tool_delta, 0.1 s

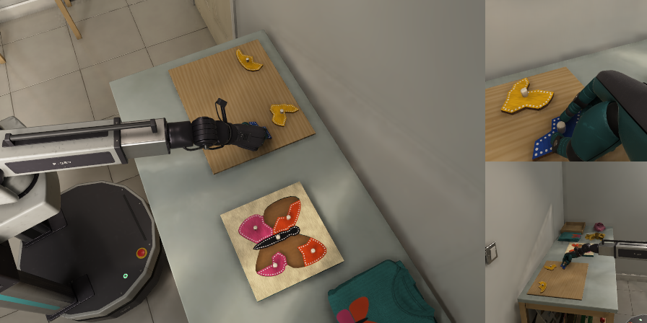R 16 1007 632, 22 76 61, 94 -1 -33, 3, tips 15 31 122, 16 63 122, 7 36 87, -8 31 78, -18 32 70. Camera 1037, -3 89 45, 100 3 0

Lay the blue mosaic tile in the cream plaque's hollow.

R499500501500500500497t500503500i500496499m499501500r500500499l501500500
